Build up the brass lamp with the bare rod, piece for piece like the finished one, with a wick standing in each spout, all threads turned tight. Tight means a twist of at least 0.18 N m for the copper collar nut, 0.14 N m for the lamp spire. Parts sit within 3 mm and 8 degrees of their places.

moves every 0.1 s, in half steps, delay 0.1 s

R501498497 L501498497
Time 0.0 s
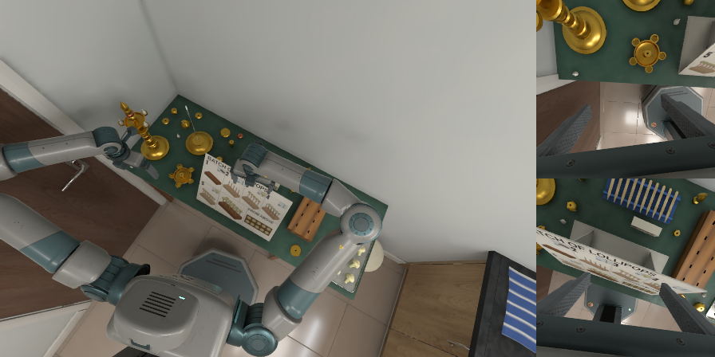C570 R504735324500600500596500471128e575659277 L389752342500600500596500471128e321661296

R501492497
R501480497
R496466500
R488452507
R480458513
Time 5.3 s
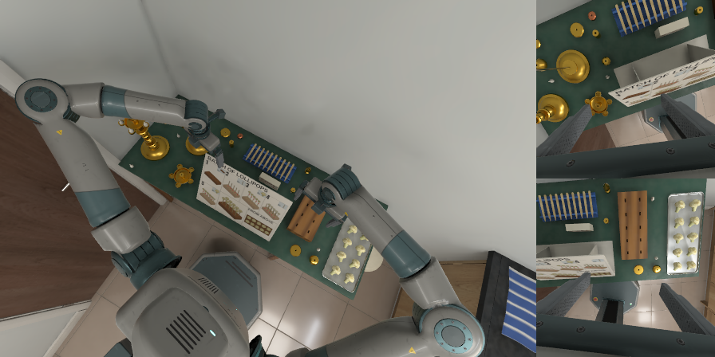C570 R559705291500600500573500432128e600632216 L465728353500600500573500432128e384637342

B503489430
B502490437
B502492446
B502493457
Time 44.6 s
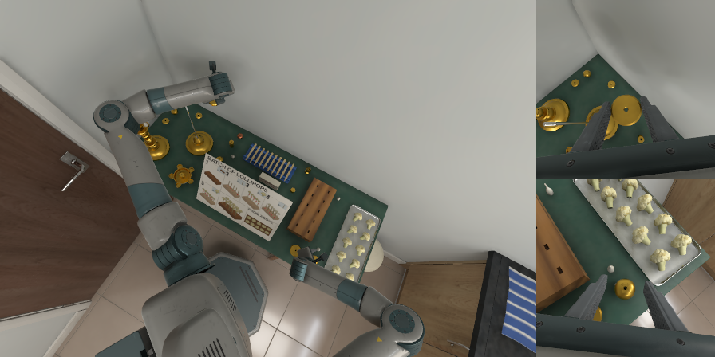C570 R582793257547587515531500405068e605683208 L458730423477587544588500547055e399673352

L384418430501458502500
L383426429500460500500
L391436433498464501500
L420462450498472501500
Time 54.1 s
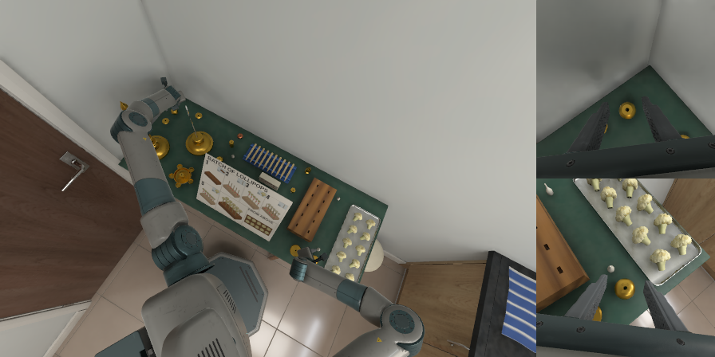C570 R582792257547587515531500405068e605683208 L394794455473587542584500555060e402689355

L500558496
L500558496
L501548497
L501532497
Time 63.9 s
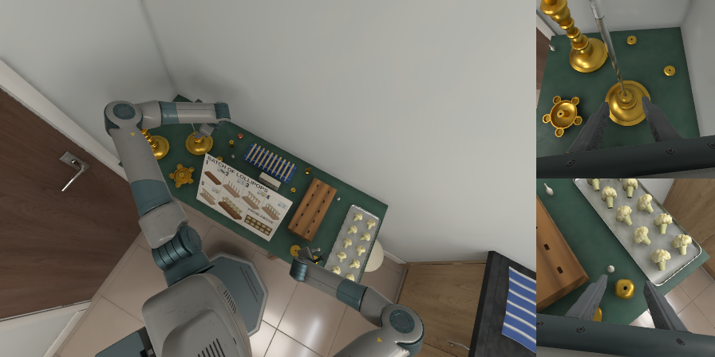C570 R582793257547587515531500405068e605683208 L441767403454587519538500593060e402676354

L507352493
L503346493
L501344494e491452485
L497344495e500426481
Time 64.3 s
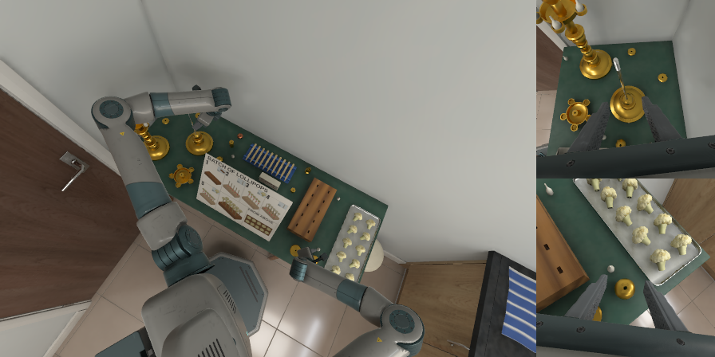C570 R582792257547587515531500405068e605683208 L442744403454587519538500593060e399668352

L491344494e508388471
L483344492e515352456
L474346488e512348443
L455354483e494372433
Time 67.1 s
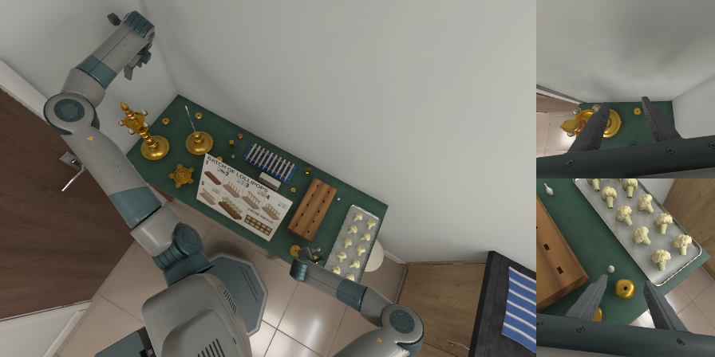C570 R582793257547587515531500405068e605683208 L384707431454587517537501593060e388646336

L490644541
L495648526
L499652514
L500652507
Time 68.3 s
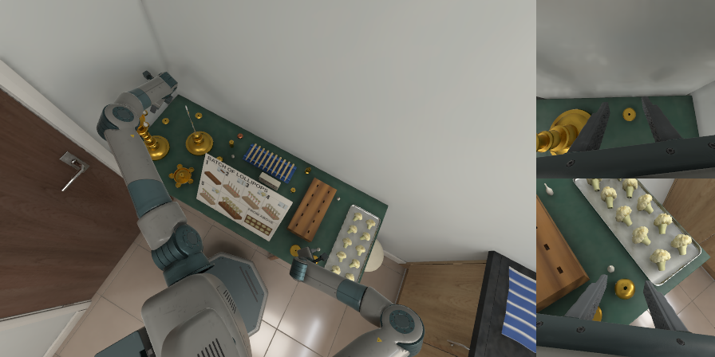C570 R582793257547587515531500405068e605683208 L382777440454587518537500593060e398677352

L501602497
L500574496
L501542497
hold
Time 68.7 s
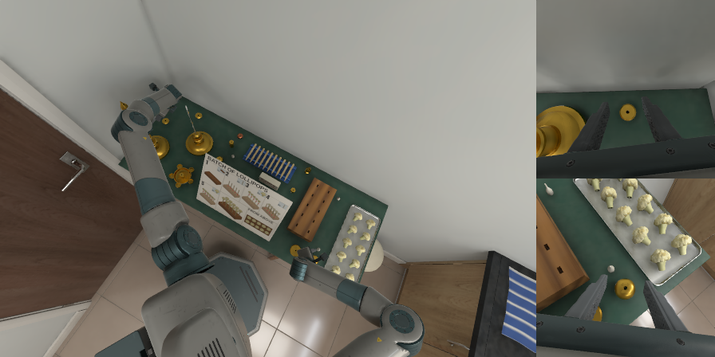C570 R582793257547587515531500405068e605683208 L382794440454587518537500593060e403688355

hold
hold
hold
L498506497
L500516496
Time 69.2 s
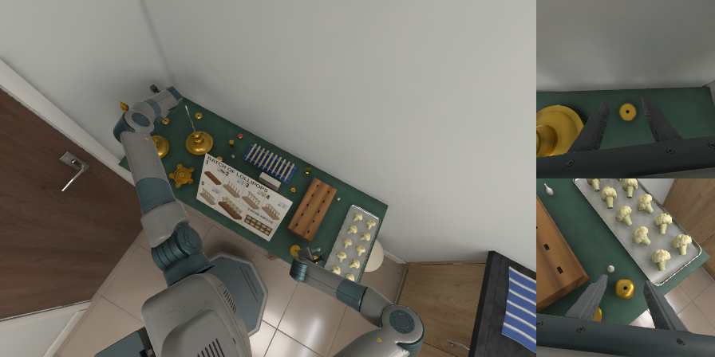C570 R582792257547587515531500405068e605683208 L382795439454587519537500593060e404690356

L500536496
L501550497
L501552497
L501542497
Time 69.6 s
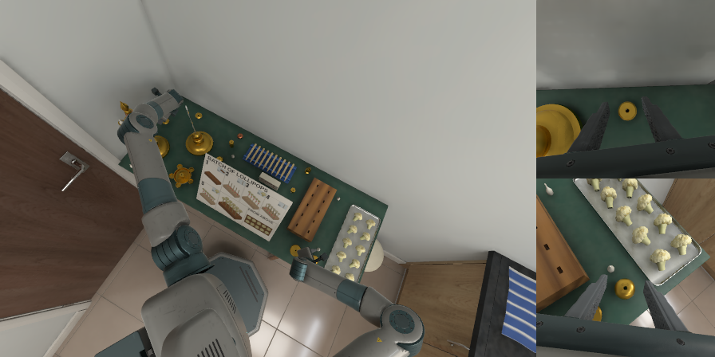C570 R582792257547587515531500405068e605683208 L382801439454587518537500593060e405693356

L500528496
L498516497
hold
hold
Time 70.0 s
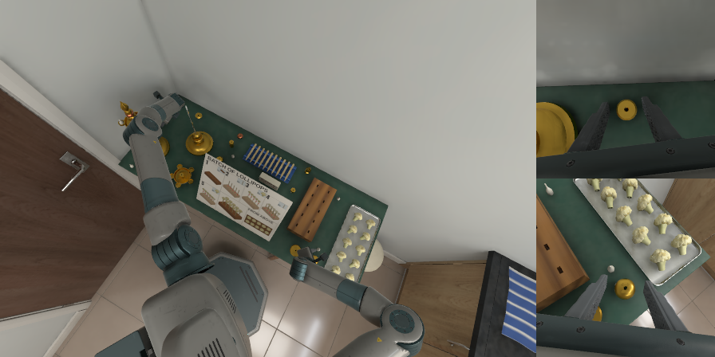C570 R582792257547587515531500405068e605683208 L382806439454587518537500593060e407698357

hold
L499496498500500500460
L499496498500500500460
L501496497500500500460
L501498497502500499463
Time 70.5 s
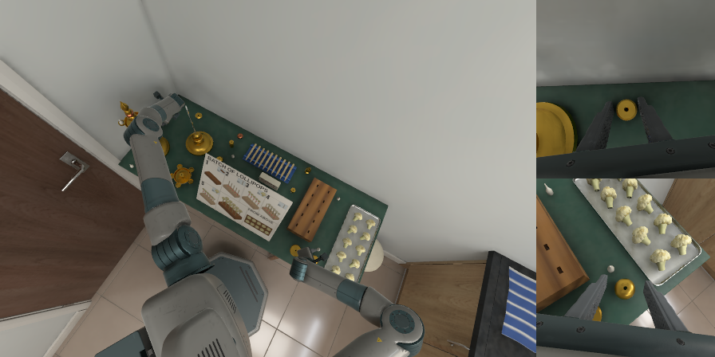C570 R582793257547587515531500405068e605683208 L382807439454587518537500593037e408699357

hold
hold
hold
L500488496
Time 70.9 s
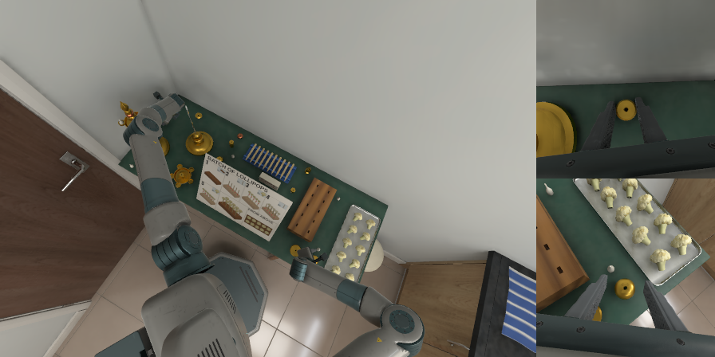C570 R582792257547587515531500405068e605683208 L382807439454587519537500593037e407699357

L500478496
L498456497
L500432496
L504402495
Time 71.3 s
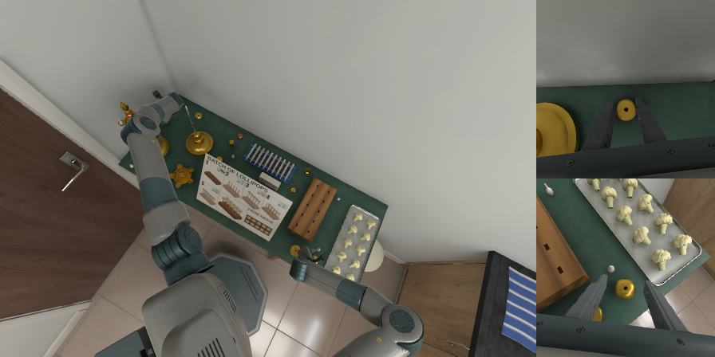C570 R582793258547587515531500405068e605683208 L382803439454587519537500593037e406696356

L509378492
L513360487
L516350483
L519348481
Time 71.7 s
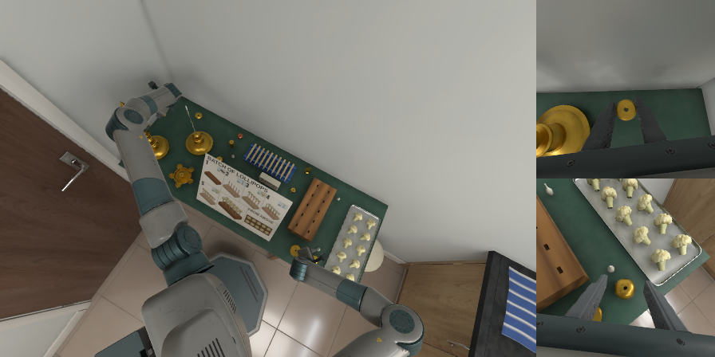C570 R582793257547587515531500405068e605683208 L383785439454587519538499593037e401684354

L521352480
L525360480
L529372478
L534382475498500501500
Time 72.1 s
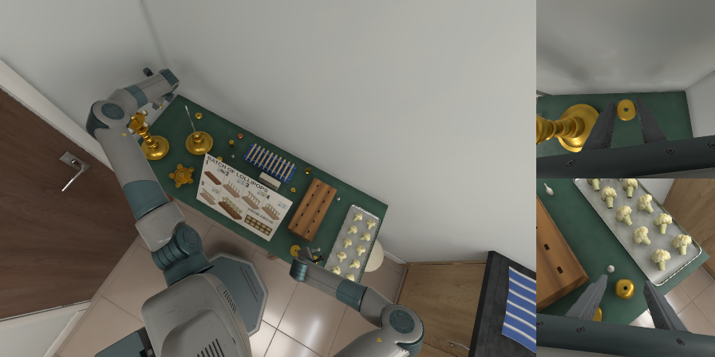C570 R582792257547587515531500405068e605683208 L387763436454587519538499593037e395669349

L538392470e481462477
L553396460498502501500
L568398451500504500500
L583400440500506500500
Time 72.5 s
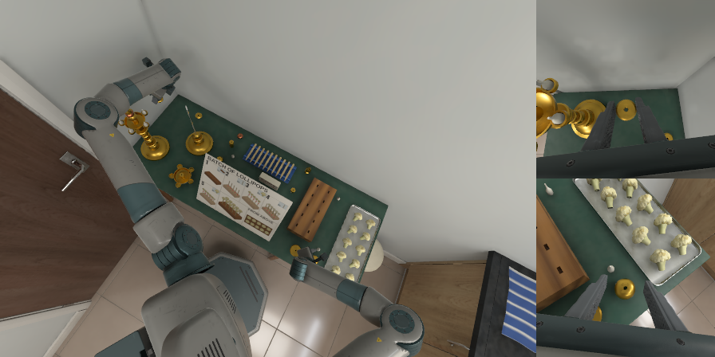C570 R582793257547587515531500405068e605683208 L394747432454587519538500592037e391661345

L593402433500506500500
L600404429500506500500
L603404427500506500500
L603408427500506500500
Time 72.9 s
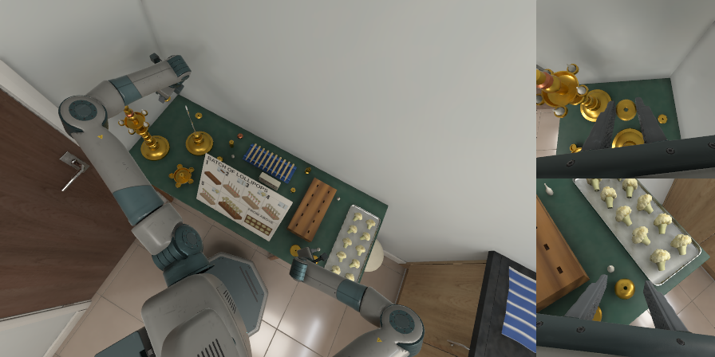C570 R582792257547587515531500405068e605683208 L408732422454586521541499591037e389654341

L600410429
L596418431497504499500
L589432436497504499500e525480510
L568462451e527476509
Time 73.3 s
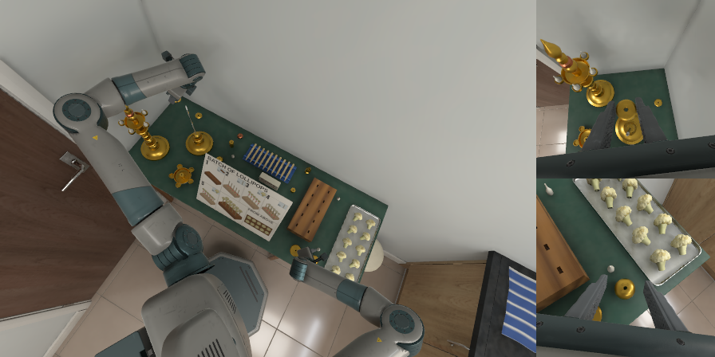C570 R582792257547587515531500405068e605683208 L424718412455586523544499590037e390650340

L543492467e523478507
L520508483e515488505
hold
hold
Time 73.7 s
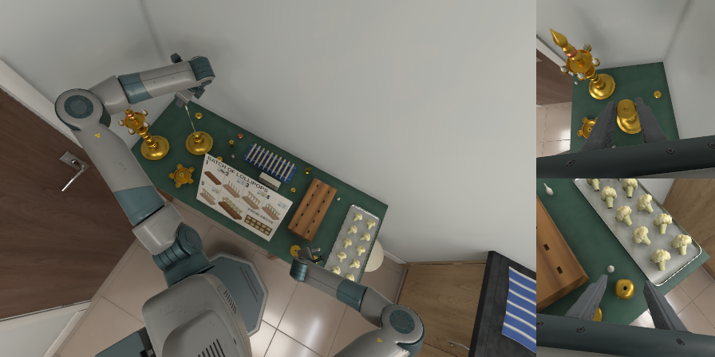C570 R582793257547587515531500405068e605683208 L431716407455587522545500589037e393646341

hold
hold
L502504496
L502514496
L502528496
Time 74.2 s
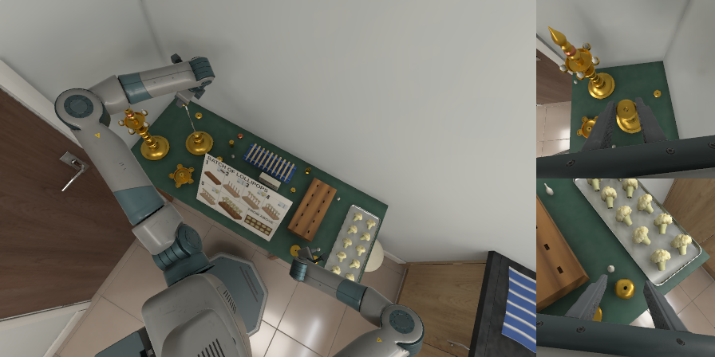C570 R582792257547587515531500405068e605683208 L431717407456587522545500589037e393646341

L501538497
L501544497
L501550497
L500568496
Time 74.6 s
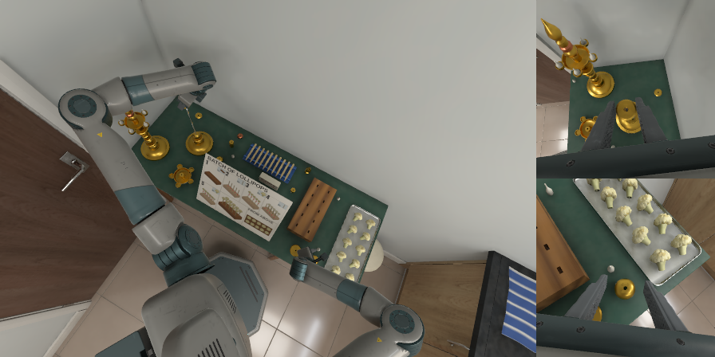C570 R582793257547587515531500405068e605683208 L431722407455587522545500589037e394648342

L500592496
L500614496
L501630497
L501638497
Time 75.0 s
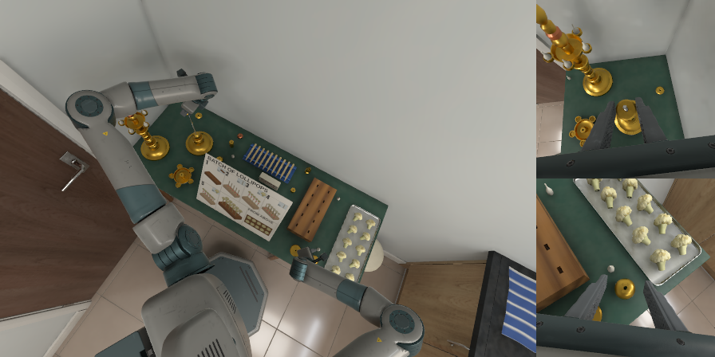C570 R582792257547587515531500405068e605683208 L431735407455586522545500589037e395653344

L501640497
L500638496502502499500
L500634496
L501616494
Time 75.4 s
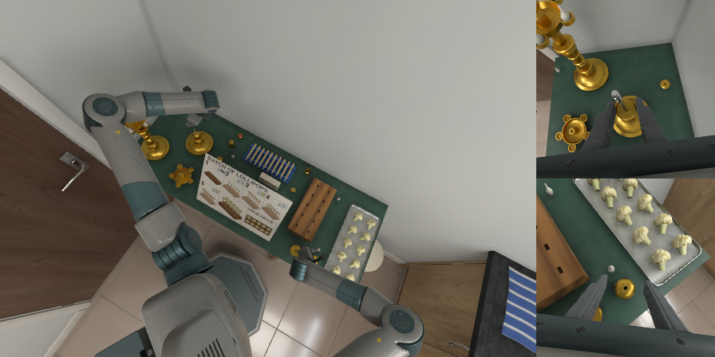C570 R582792257547587515531500405068e605683208 L431757407455587522545500589037e397662349

L500596496
L500570496
L500550496
L501530497
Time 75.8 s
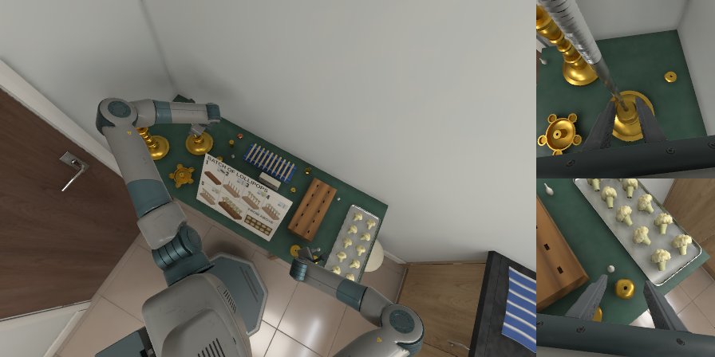C570 R582793257547587515531500405068e605683208 L431774407455586523545500589037e400671353

L501518497500500500515
L501508497
hold
hold
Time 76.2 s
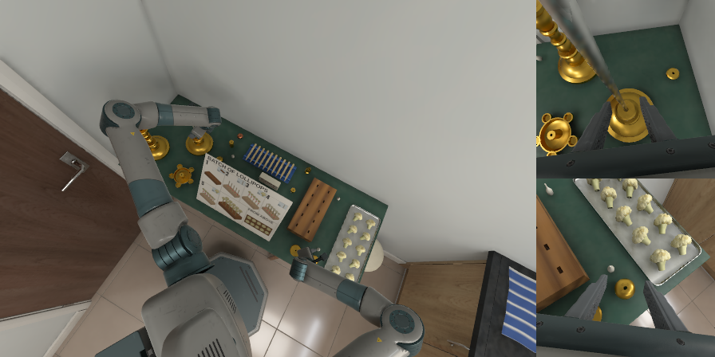C570 R582792257547587515531500405068e605683208 L431778407455587523545500589052e401674353

hold
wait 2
Le494514499
hold
Le492524498
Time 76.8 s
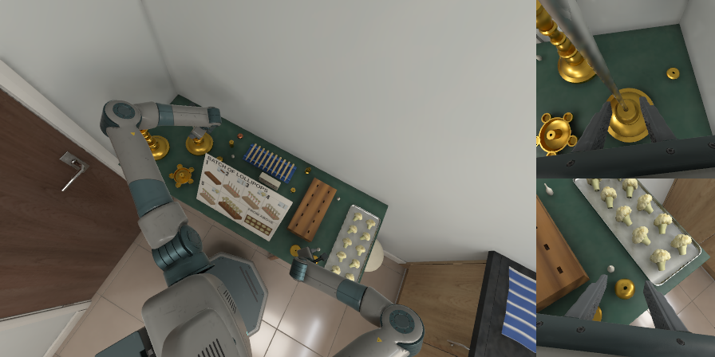C570 R582793257547587515531500405068e605683208 L431779407455587523545500589052e400674353

hold
Le492526498
hold
Le492524498
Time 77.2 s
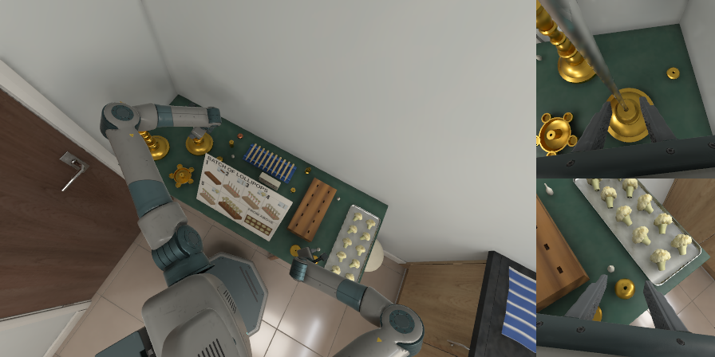C570 R582793257547587515531500405068e605683208 L431779407455587523545500589052e399676353

hold
Le496524500
hold
L501498497e498518501
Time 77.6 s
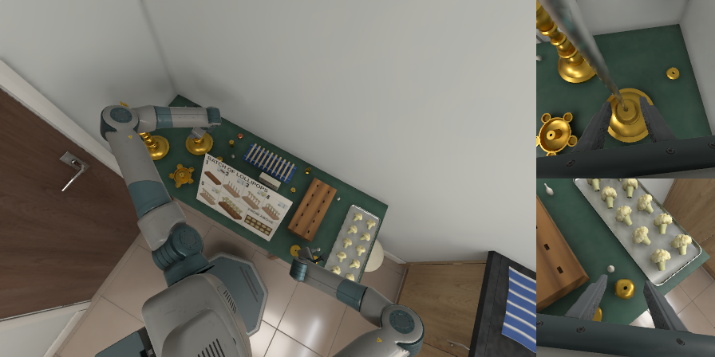C570 R582792257547587515531500405068e605683208 L431779407455587523545500589052e398679352

Le496518500
hold
Le496516500
hold
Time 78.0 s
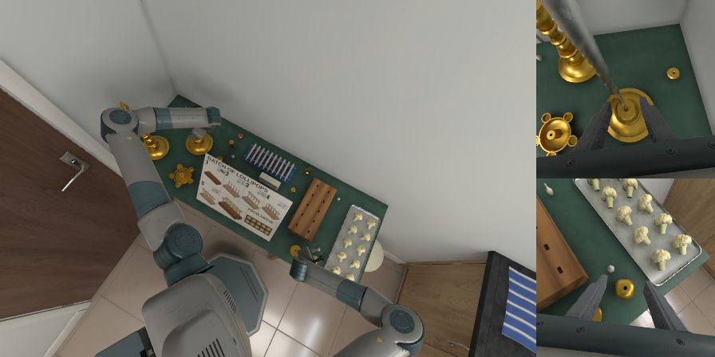C570 R582793257547587515531500405068e605683208 L431779407455587523545500589052e397681352

Re499500503 Le497518499
hold
Re500500504 Le496518498
hold
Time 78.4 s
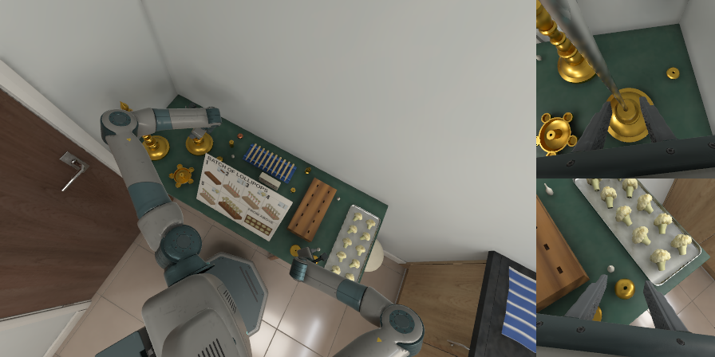C570 R582793257547587515531500405068e605683208 L431779407455587523545500589052e396683351

Re500500504 Le497518499
hold
hold
hold
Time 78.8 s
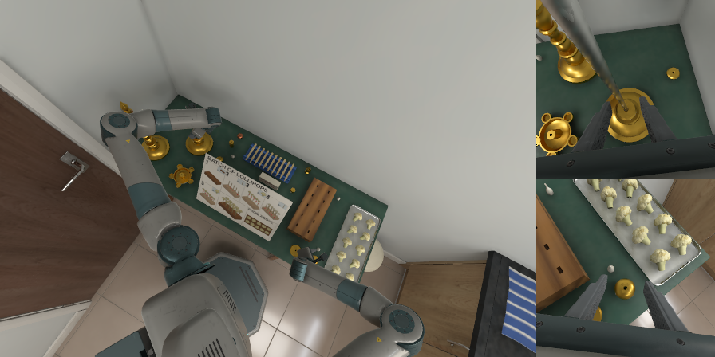C570 R582792257547587515531500405068e605682208 L431779407455587523545500589052e395685351

hold
hold
L501496497
L502490496
L507482493
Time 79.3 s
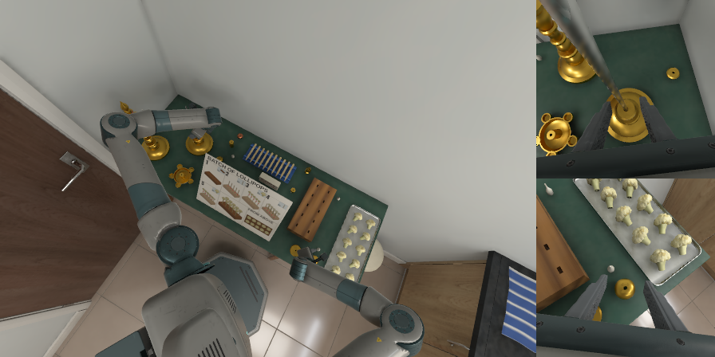C570 R582793257547587515531500405068e605682208 L431779407455587523545500589052e395686351

L513470490
L519458486
L526444484
L532434480500500500495
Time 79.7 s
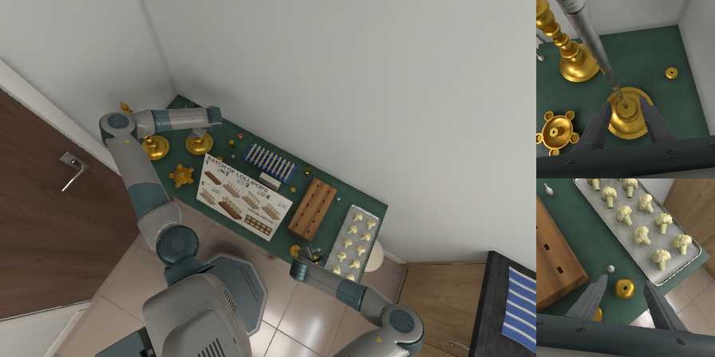C570 R582793257547587515531500405068e605682208 L433775406455587523545500589052e395686351

L544424476500502500500
L558422469500504500500
L584440465500506500500
L610466465500508500500
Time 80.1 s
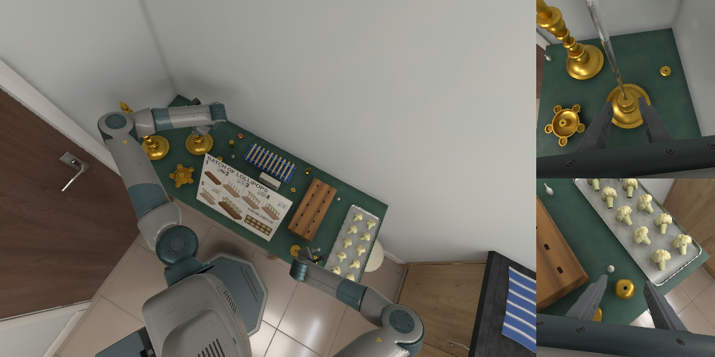C570 R582792257547587515531500405068e605682208 L439765403456587523546500589047e395685351

L632488470500510500500
L643500477500510500500
L648504482500512500500e624516553
L650504485500512500500e632510550
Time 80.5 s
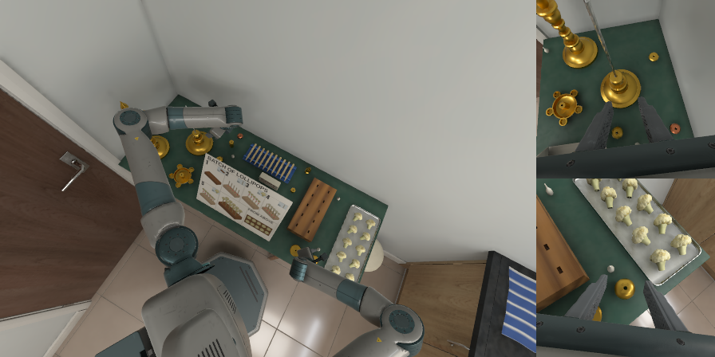C570 R582793257547587515531500405068e605682208 L458761399457587525550500586047e407687357

L650504485500512500500e637508543
L649502483500512500500e637512536
L651502478500512500500
L649502467502514499500
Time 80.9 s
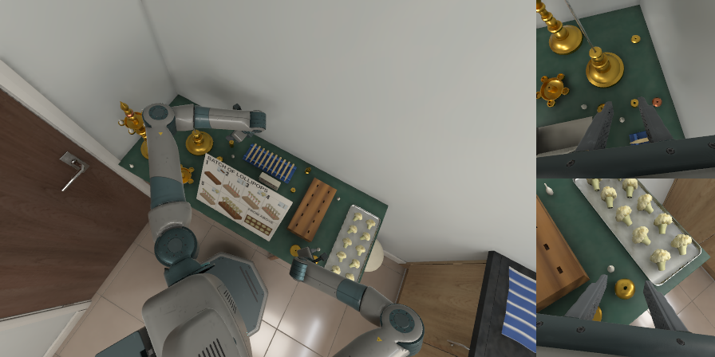C570 R582793257547587515531500405068e605682208 L481762397458587528556500583047e427689364

L644504456502514499500
L640504445502514499500
L634504432500514500500
L629504420500514500500e624510496
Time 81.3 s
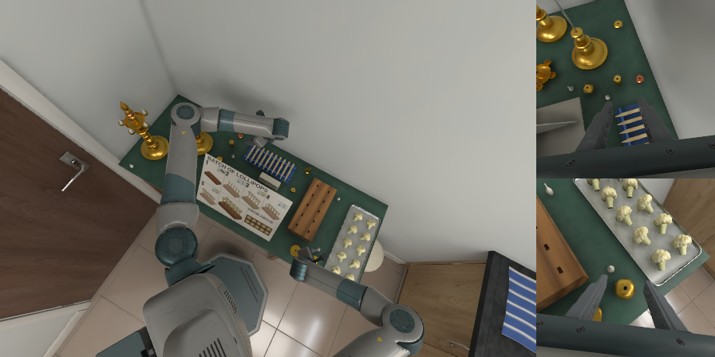C570 R582793257547587515531500405068e605682208 L504763392460586531561500579047e447691367

L619504408500514500500e621508491
L613504398500514500500
L606504390499514498500e618500482
L600506384499512498500e617492477
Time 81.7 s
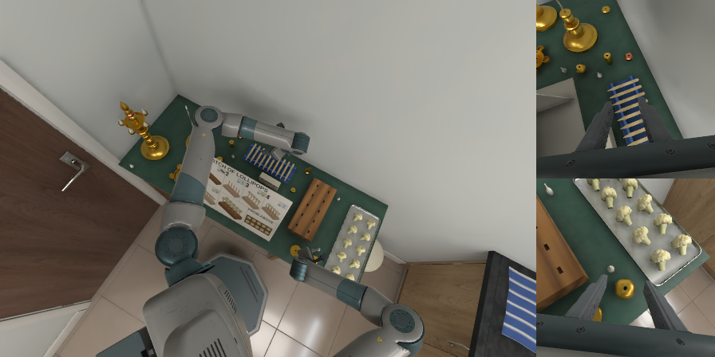C570 R582793257547587515531500405068e605682208 L524764379463586534567500574047e465693366

L596510382500512500500e623474471
L594516381502512499500e622486465
L591528385500512500500e620502459
L588544392500512500500e613524454
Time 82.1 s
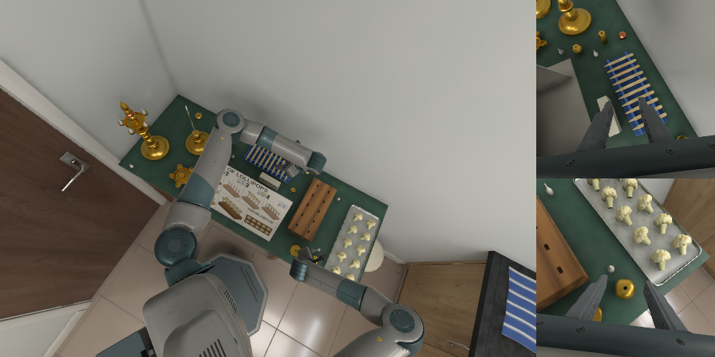C570 R582793257547587515531500405068e605682208 L540766362465586536572500569047e484691363

L581572410499512498500e602544452
L570596431499510498500e590554452
L553612453499510498500
L538616470500508500500
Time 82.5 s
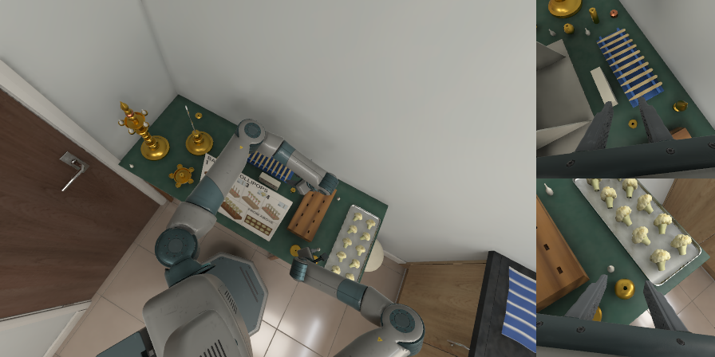C570 R582792257547587515531500405068e605682209 L553776347467586538576500565047e500695356

L523596484
L511572491
L504542495
L500520496501502497500
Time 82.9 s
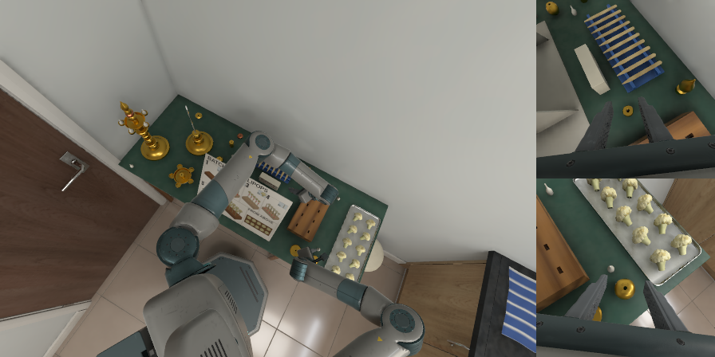C570 R582793257547587515531500405068e605682209 L558792344468586539578500562047e507705351

hold
hold
L499498498
hold
